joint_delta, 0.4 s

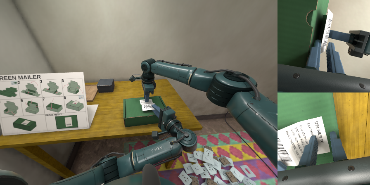R joints 95 2 -97 55 97 -86 -51, 564 7 870, 3 1 -100, 97 23 3, 25. L joints 31 -16 -65 84 -65 -105 158, 479 -40 876, 85 51 -14, 14 2 99, 13. Torso joints 289. Base. Camera 116 9 1233, 81 8 -58, 10 -100 0

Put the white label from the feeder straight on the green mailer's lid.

R496501498502501502501501 L495504487521499492491500 B500500500
